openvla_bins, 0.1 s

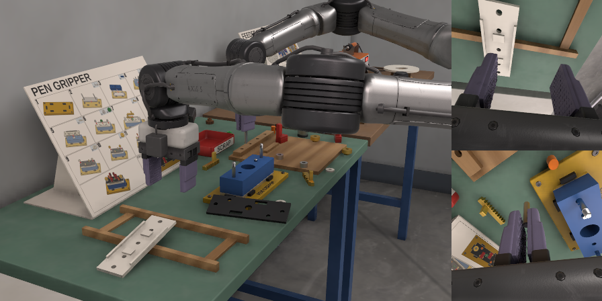R 49 -63 1428, 1 95 32, 67 23 -71, 6. L -98 51 1033, 1 95 32, 88 14 -45, 62. Base. Camera 518, 0 -95 -32

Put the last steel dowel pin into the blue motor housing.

125 134 111 128 128 128 1 128 128 128 128 128 128 168 128 128 128
